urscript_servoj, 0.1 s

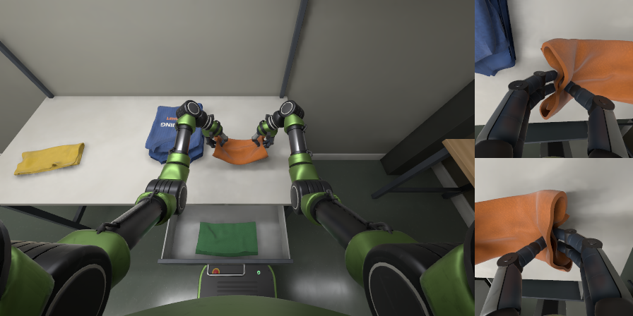R joints -1 32 65 46 -94 95, 665 -119 911, 2 10 -99, 0 -99 -10, 5, tips 0 -15 145, 12 6 146, -12 7 147. L joints -3 33 65 46 -92 96, 665 98 911, 2 -10 -99, -1 -99 10, 4, tips 0 19 144, 12 -3 146, -12 -3 146. Torso joints 675. Base. Head 0 57. Camera 106 0 1667, 54 0 -84, 0 -100 0
servoj([-0.0167, 0.5641, 1.1396, 0.7994, -1.6324, 1.6659]) # right
rq_move(245) # right
set_thumb([0.000, -0.015, 0.145]) # right
set_index([0.012, 0.006, 0.146]) # right
set_middle([-0.012, 0.007, 0.147]) # right
servoj([-0.0518, 0.5673, 1.1345, 0.7980, -1.6129, 1.6818]) # left
rq_move(246) # left
set_thumb([0.000, 0.019, 0.144]) # left
set_index([0.012, -0.003, 0.146]) # left
set_middle([-0.012, -0.003, 0.146]) # left
set_torso([0.675])
set_base([0.000, 0.000, 0.0000])
set_head([0.0006, 1.0000])

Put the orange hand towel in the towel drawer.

servoj([-0.0249, 0.4291, 1.3758, 0.8135, -1.7080, 1.7506]) # right
rq_move(255) # right
set_thumb([0.000, 0.013, 0.129]) # right
set_index([0.012, -0.015, 0.134]) # right
set_middle([-0.012, -0.016, 0.134]) # right
servoj([-0.0438, 0.4305, 1.3760, 0.8052, -1.6988, 1.7664]) # left
rq_move(254) # left
set_thumb([0.000, -0.008, 0.131]) # left
set_index([0.012, 0.018, 0.134]) # left
set_middle([-0.012, 0.018, 0.134]) # left
